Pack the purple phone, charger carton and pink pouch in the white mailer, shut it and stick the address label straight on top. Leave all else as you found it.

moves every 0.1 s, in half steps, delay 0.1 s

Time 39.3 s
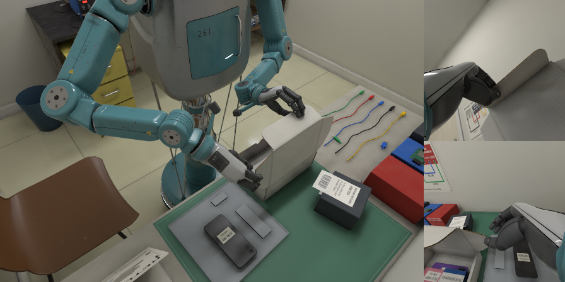C548 R524644351563571532545500411022t515528624i521565625m504565626e413612379 L559637394560525424485597519000t515456621i517442625m504442625e565642498

L502516503504498502500t500503500i500499500m500499500
L500518504507498505500t500508501i500496500m500496500
L500524504513500511500t500513502i501492499m500493499
L502532503520500518500t500513502i502492499m500493499
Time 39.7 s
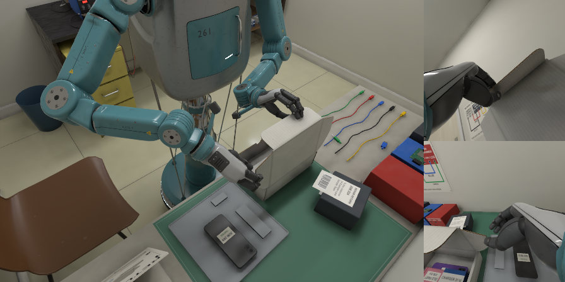C548 R524644351563571532545500411022t515528624i521565625m504565626e413612379 L558640395560526424484597520009t515459621i517436626m504436626e564642499

L504534500524498521500t500510502i503495499m500496499
L505534497526498520500t500506501m500499500
L507532496526500520500i503501500m500502500e500500504
L507528496526500520500i503502500m499505499
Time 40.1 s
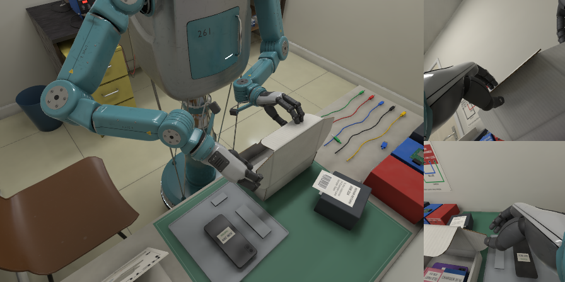C548 R524644351563571532545500411022t515528624i521565625m504565626e413612379 L558646395556545430472590535032t515473624i520426625m505425625e562643501

L505518497517500513500i503503500m499508499
Li501503500m500509499
L502506499i499503501m500508500
Li498502501
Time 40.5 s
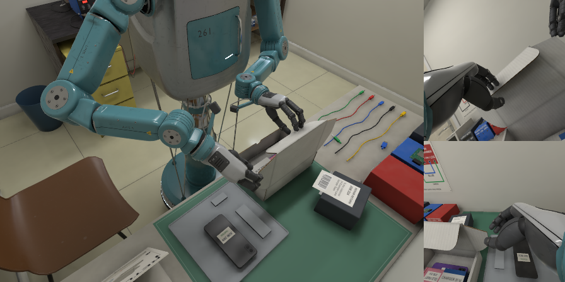C548 R524644351563571532545500411022t515528624i521565625m504565626e413612379 L559649395551557436465582544031t515474624i523429625m504428625e562643501

Li498502500m500505499
L501500502
L495484507505500504500
L491462517509500507500t500499500i500502500m500504500
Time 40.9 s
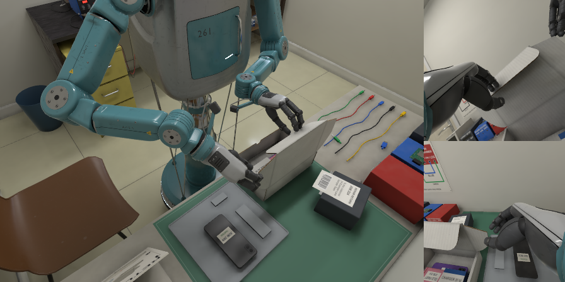C548 R524644351563571532545500411022t515528624i521565625m504565626e413612379 L559649395551557436465582545027t515474624i521431625m504433625e562643501

L498440517511500510500t501498500m500500501
L516426516512500512500t501489498i500507499m500502500e516494495
L541430518511504523500t501492499i500504499m501500500e537488499
L563446524511508535500i500503499m500502499e556480513
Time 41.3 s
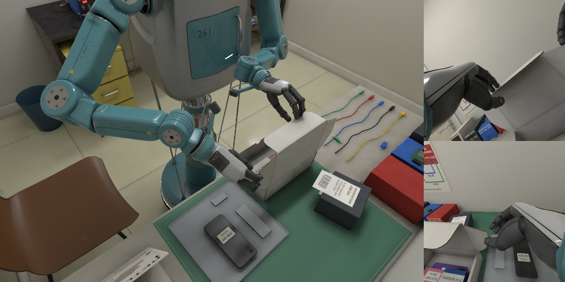C548 R524644351563571532545500411022t515528624i521565625m504565626e413612379 L559638399547565440459576550022t515471624i521434625m504435625e563643502

L573464527510512545500t499505502i500498501m500499501e569470527
L576478527510514550500e578460538
L576486527509514551500m500499501e580450546
L575492526507514552500t500502500e579442551
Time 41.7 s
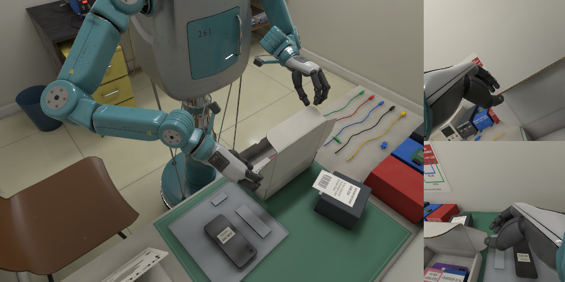C548 R524644351563571532545500411022t515528624i521565625m504565626e413612379 L573630404519580444443556560020t515470624i521435625m504435625e577636507

L572502520506512554500e565442552
L569516515506508554500
L561538509502500555500
L551560500499494554500
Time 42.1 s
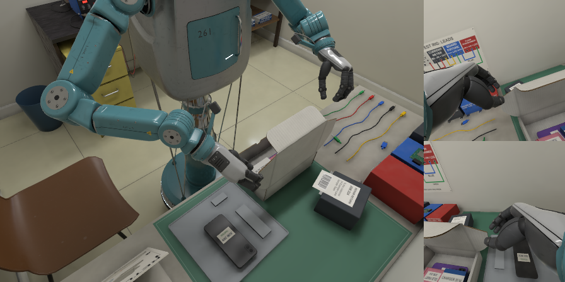C548 R524644351563571532545500410022t515528624i521565625m504565626e413612379 L587630409482583448432528568022t515472624i521435625m504435626e592625518

L541568495498492548500
L533564492499492538500
L518538494500494523500
L504514500
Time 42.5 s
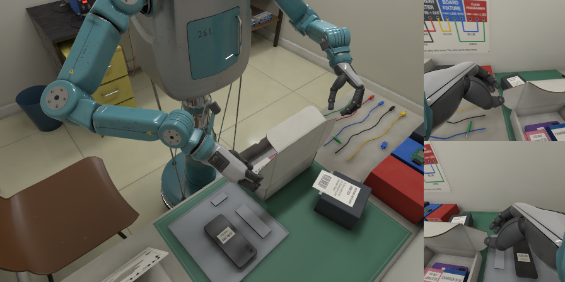C548 R524644351563571532545500410022t515528624i521565625m504565626e413612379 L596643408457572446423503564022t515472624i521435625m504435626e591624522

hold
hold
hold
hold
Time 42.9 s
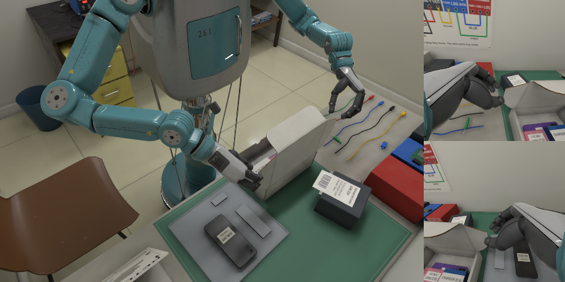C548 R524644351563571532545500411022t515528624i521565625m504565626e413612379 L596645408455571445423500563022t515472624i521435625m504435626e591624522

hold
hold
hold
R500502500
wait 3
R512514505 L491514484500502500500
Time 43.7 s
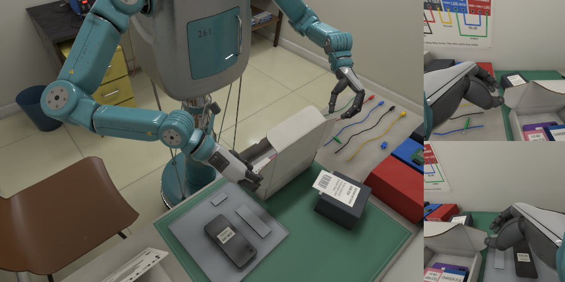C548 R524645351563571532545500411022t515528624i521565625m504565626e413612379 L596645408455571445423500563022t515472624i521435625m504435626e591624522

R522528510500502500500 L483528471
R528536512 L481536463500502500500
R528532512500504500500 L483532466
R517520509 L488520479
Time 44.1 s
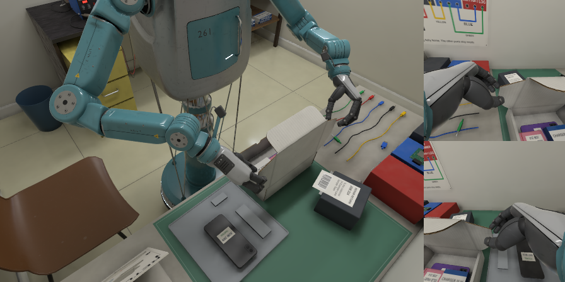C548 R528649352564571531544500410022t515528624i521565625m504565626e417616381 L593650403454571446424500564022t515472624i521435625m504435626e589628517

hold
R500500500
Rt500503500i500498500m500497500 Lt500497500i500503500m500503500
Rt500505500i500496500m500494500 Lt500494500i500505500m500506500
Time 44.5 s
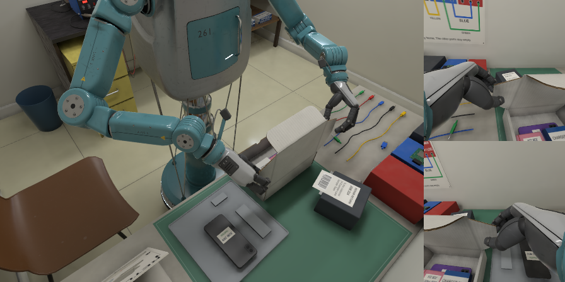C548 R530652353564571530543500410022t515528624i521565625m504565626e419619382 L592652400454571446424500565022t515472624i521435625m504435626e587629514

Rt500505500 Li500505500
Rt500505500i500496500m500494499 Lt500495500i500506500m500506500
Rt500504500i500496500m500494500 Lt500495500i500505500m500506500
Rt500504500i500496500m500495500 Lt500495500i500506500m500506500
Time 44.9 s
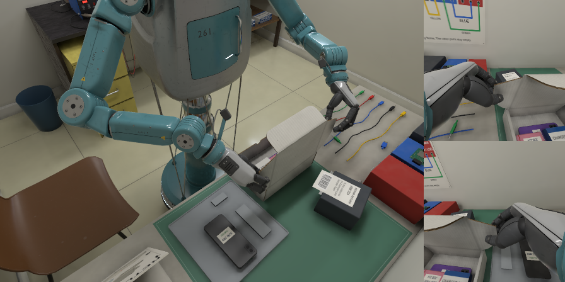C548 R531652353564571530543500410011t516534624i521561625m504558625e419619382 L592652400454571446424500565009t515465625i521441626m504442626e587629514

Rt500504500i500496500m500495500 Lt500495500i500506500m500506500
Rt499504500i500496500m500495500 Lt500499500i500506500m500501500
Rt499500500i500495500m500499500 Lt501493497i500504498m500503498
Ri500495500m500500499 Lt502486495i499507496m500505497
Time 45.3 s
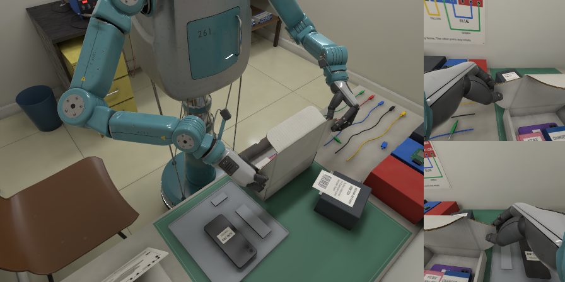C548 R530652353564571530543500410003t515537625i521556625m504554626e419619382 L592652400454571446424500565002t515463625i521448626m504445626e587629514

Rt500502499m500498499 Lt502480492i499510494m501508496
Rt501510497i500497498m500495498
Rt502517494i500493496m500492497 Lm501508496
Rt502521492i499490495m501491496
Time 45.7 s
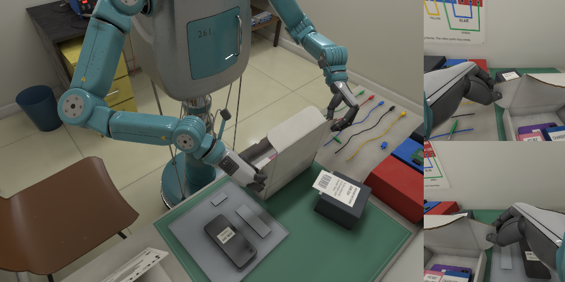C548 R531652353564571530543500410000t515538624i521552625m504554626e419619382 L592652400454571446424500565000t515460624i521448624m505446626e587629514

R498500501500502500500m501491496
R497502506500514500500t502519493 L496500505500486500500
R494502510500528500500 L492500510500472500500
R490502515500536500500 L486500513500464500500
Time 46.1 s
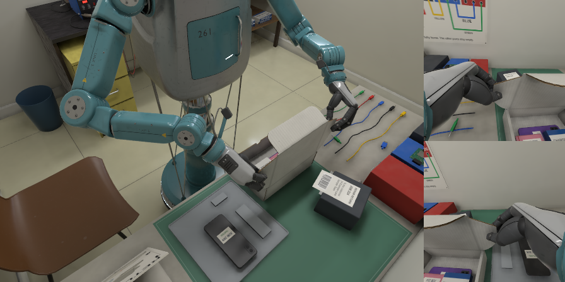C548 R530652354566571526536500407000t515540624i520552624m505554626e419621383 L591652400458571443419500559000t515460624i521448624m505446626e585631514

R491504517500538500500e512546549 L485502511500462500500
R492504518500540500500e518544550 L483502510500462500500
R494504522500540500500 L478502510500462500500
R496504528500538500500i500491496m500489494 L474502511500462500500i499509496m500510495
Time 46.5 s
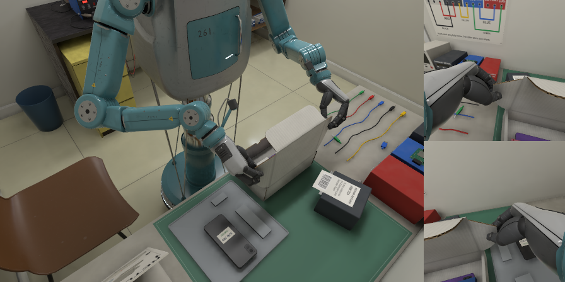C548 R529652357571571506509499400000t514540624i520551624m505555627e421630393 L589652403475571434406500535000t514460624i521449624m505444626e572639514

R499504533503538501500 L468502509500462500500e424528477
R503504537503536501500 L464502505501464502500e438520474
R510504541500534500500 L458502499501466502500e452512470
R515502542500532500500 L455502494500470500500e463506468
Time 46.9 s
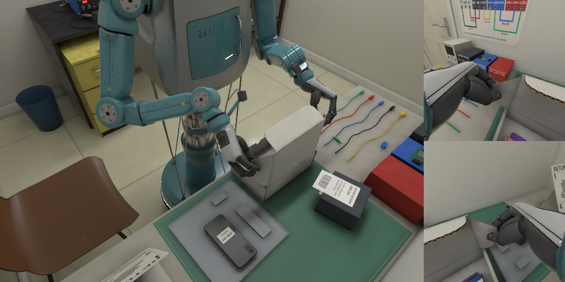C548 R528652363569571487482500402000t515540624i521552625m504554626e429639405 L584653405495571430400500507000t514459623i520448625m504445626e556645510

R519502540502528499500t502513495i499492497m501493497 L454502490500474500500t503488496i500508497m500507497e475504466
R522502534502516499500t500505499i500497499m500499500 L460500484498484501500t500496499i500503499m500501500e493500469
R524502530500506500500t499500500i500499500m500502501 L466500481500494500500t499500500i500501500m500497501e508498474
R519502521t498499500i500499500m500504501 L475500485t498500499i500500499m500496501e515496482
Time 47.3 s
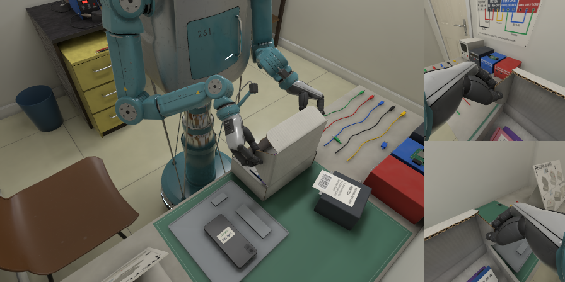C548 R531652369567570475465500406000t517539625i522555626m504552625e439644415 L577652404507570429401500490000t516461624i521445625m504448625e551646504

R512502516t497499499i500499499m500505500 L483500491501502502500t498501499i500500499m500495500e516496491
R507502512t497499499i500499498m500504500 L488500495t498501499i500500499m500496500e516496495
R507500512t498496499i500502498m500507500 L488500495t498505499i500497499m500493500e516496495
R512500516t498489499i499509498m500511500e511500498 L483500491t499512500i500491499m500490500e514496492
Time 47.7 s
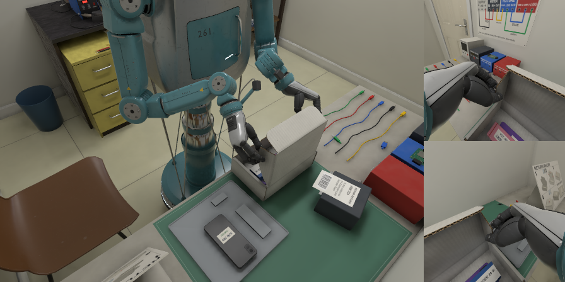C548 R533652371566570474464500407007t516536624i522559626m504557626e442644417 L574652403507571430401500489007t515463624i521441625m504442625e554645502

R517500520t499488500i499510499e514498492 L478500490i500490499e511496487
R517500518t500493500i499508499e514496487 L480500489t501507501i500492500e508496486
R514500513e512496488 L485500490t501502501i501497500e509496488
R512500509t501501500e512498493 L488500491
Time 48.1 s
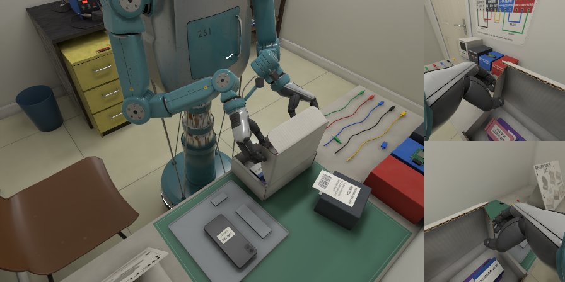C548 R535652375566570475465500406030t515526624i521573625m504567625e444644416 L570652401507571430401500490029t514474624i520428625m504433625e556644499

R512500509i500496500 L490500492i501502500
Ri500494500 L493500492i501504500
Ri500492500 Li500505500
Ri500492500 Li500506500
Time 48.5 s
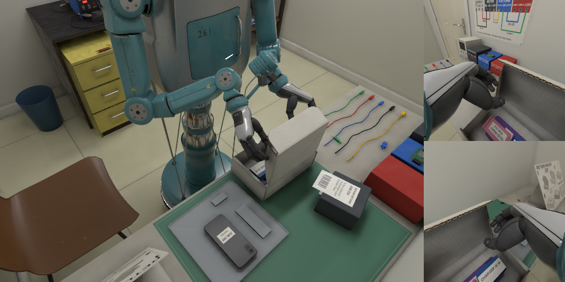C548 R537652376566570475465500406029t515526624i521574625m504567625e445644415 L568652400507571430400500490029t515474625i521427626m504433625e556644497

R503502501i500492500 Li500507499
Li500508499
R500500500t500497500i500497499m500503500 L501502502t500502500i500505499m500497500
R485500490501496502500t500491500i501505499m500509499 L513500514500504500500t500508500i500497499m500492500
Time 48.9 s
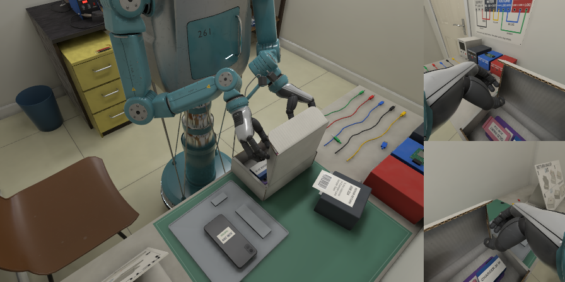C548 R537652376566570475465500406027t515526624i520568626m504567625e446644415 L568652399507571430400500490027t515474625i521431626m504433625e556644497

R466496478501490502500i501508500m500509500 L530498527500510500500t500508500i500494499m500492500
R449482468500482500500i501509500 L543482542500518500500i500493499m500494500e558486559
R437466460499474498500i500506500 L554466552500526500500i500494500e577474573
R440458456497462499500i500502500 L558460547501538497500i500497501e593456584
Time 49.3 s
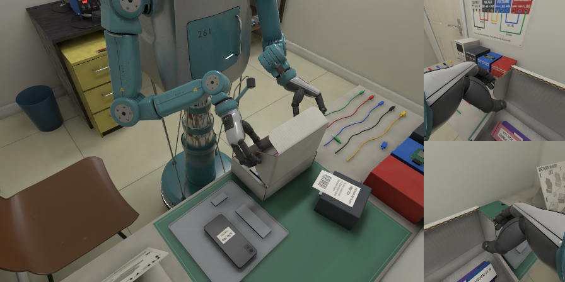C548 R529649371568571482474500403043t515518624i521576625m504576625e437643411 L575649406500571429400500500042t515482625i521425624m504424625e563643505

R449458453497452502500 L558460536500548496500i500499501e606436586
R470466453494444501500i500499500 L552466518499556494500
R488476456491440501500 L545476502499560491500
R499482459491440501500 L541482490499560491500
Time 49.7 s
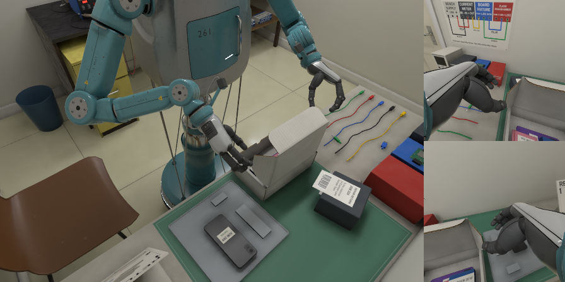C548 R520642362570571505511496401045t515517624i521577625m504577625e415629396 L586642412477571434407504537044t515482625i521423625m504424625e584630522

R506486459490440499500 L538486485497560490500
R514490464489444497500 L532490479495558491500
R521494469488446495500e509422439 L526494473492554491500
R527500475488452495500e526434445 L520498467492548491500
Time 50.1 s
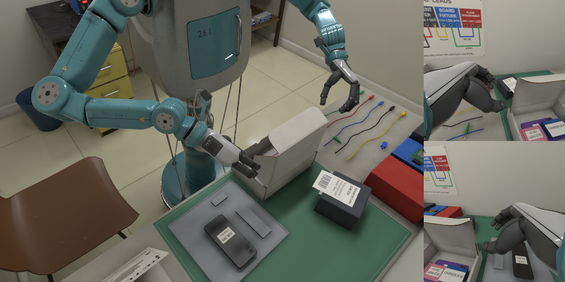C548 R522639356563572529552488415045t515517624i521577625m504577625e407611382 L592639409456572447432511572044t515482625i521423625m504424625e600612526

R531504477490460494500e539462459 L514504464490542492500
R537508483489462493500 L507508461489538490500
R540508486487460494500 L504510456489538490500
R546508487486458492500 L501510451489542490500
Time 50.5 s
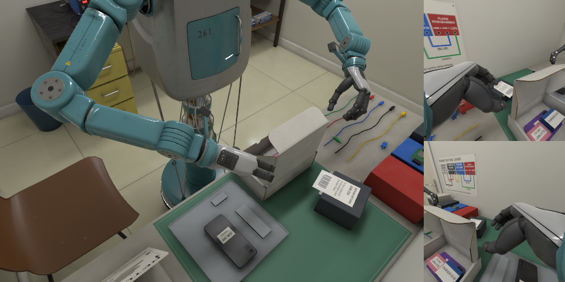C548 R528640352555573541574479436045t515517624i521577625m504577625e415602372 L594640402446573457458521588044t515482625i521423625m504424625e607604517

R538506494490466492500 L498506462489534493500
R518504499494484494500 L495502484
hold
R498498504500500500500 L499498503499500498500
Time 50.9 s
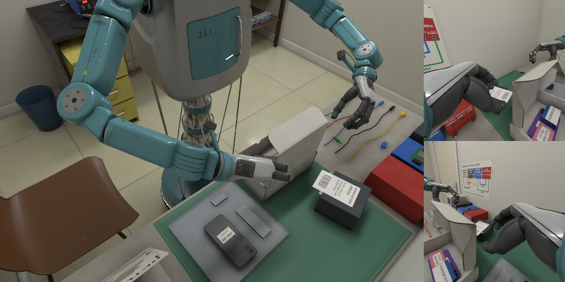C548 R534641350550573546584472453045t515517624i521577625m504577625e426609372 L593641396441572464476528593044t515482625i521423625m504424625e605609506

hold
R502502499
hold
L498500501
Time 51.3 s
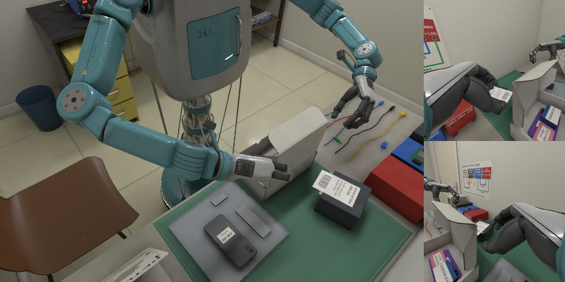C548 R534641351550573547584472453045t515517624i521577625m504577625e426609372 L594641396442573463477528593044t515482625i521423625m504424625e605609506

hold
hold
hold
R504508519 L484508496500502500500
R509514534500502500500 L466514494
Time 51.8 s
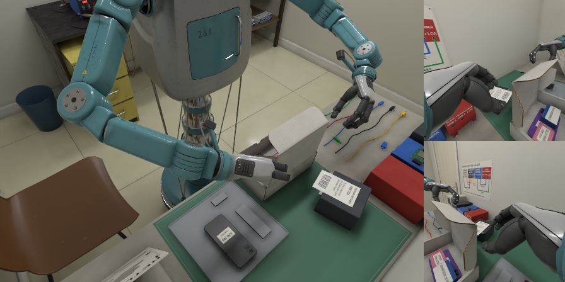C548 R534641351550573546584472453045t515517624i521577625m504577625e426609372 L593641396442573463477528593044t515482625i521423625m504424625e605609506

R507512535 L461512497
R505504532 L467504503
R505500529 L469502502
R510500529 L469500499e504492500
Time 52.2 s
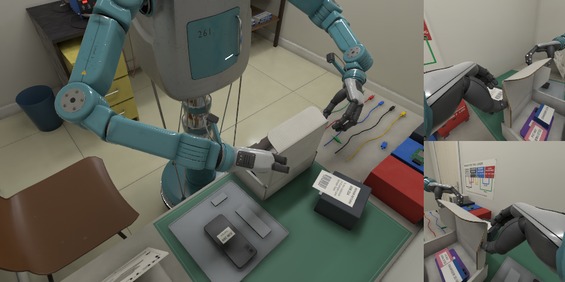C548 R536643359551573546583472452045t515517624i521577625m504577625e425609373 L586643396442573464477528593044t515482625i521423625m504424625e604610507

R514500529 L471500494
R515500526 L473500490
R508506525499500498500t501500501 L475504496t502500500
R498510524 L476508507499502498500
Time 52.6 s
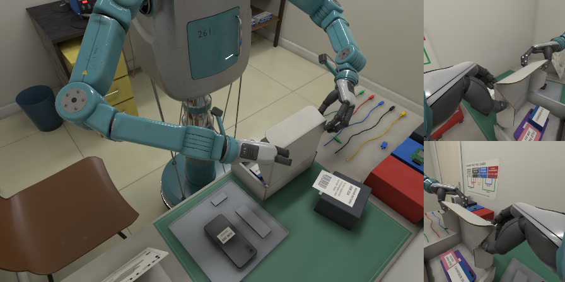C548 R539643364551573546583472452044t514517624i521577625m504577625e425609372 L579643394442573464477528593045t514483625i521423625m504424625e604609506

R491514524499500498500e486498504 L480514517497502499500
R488516523498500497500t502500500 L482516520496500500500t502500499
R484518521498500497500 L483518522495500499500
R484520521498498497500 L483520522
